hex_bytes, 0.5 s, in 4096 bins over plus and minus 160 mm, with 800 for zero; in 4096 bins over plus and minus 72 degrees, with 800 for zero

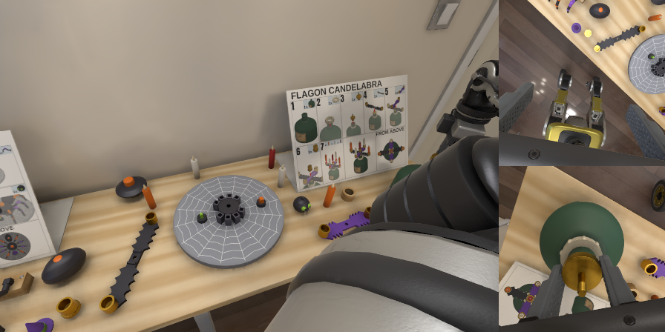R 484 381 460, 0 100 0, -52 0 -86, 42. L -310 21 109, 0 100 0, 67 0 74, 110. Base. Head -48 41. Camera 1320, 0 66 75, 100 0 0

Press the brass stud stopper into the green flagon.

7FD7FE8C7800800800BCC800800800800800800000800800800800800
